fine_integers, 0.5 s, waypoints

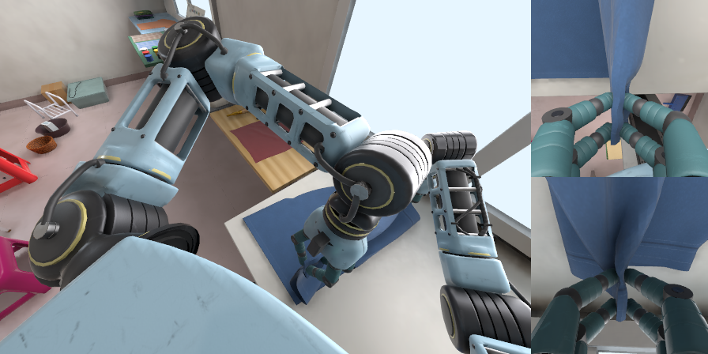R 607 -136 94, 25 -14 -96, 36 93 -4, 1, tips 19 -6 132, 19 11 132, -19 11 131, -19 -7 132. L 233 13 209, -17 -1 -99, -36 -93 7, 1, tips 18 7 129, 19 -10 129, -19 -11 129, -19 6 130. Base. Head 35 52. Camera 116 43 560, 50 35 -79, 57 -82 0
60749,-13637,9429,5250,28199,-1327,89,1872,-640,13165,1857,1069,13167,-1857,1082,13142,-1857,-696,13194,23298,1315,20902,30358,-5837,-2562,97,1821,690,12874,1857,-1027,12930,-1857,-1142,12931,-1857,561,12974,0,0,0,6085,9058

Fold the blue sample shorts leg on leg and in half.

61106,-12859,8469,5170,28056,-1836,0,1864,1965,11524,1857,-2597,10692,-1857,-2392,10769,-1857,2971,10540,24201,4310,18023,29859,-5816,-2552,0,1843,-1152,11769,1857,1941,11040,-1857,1856,11064,-1857,-2495,10799,26,43,-1,6082,9057
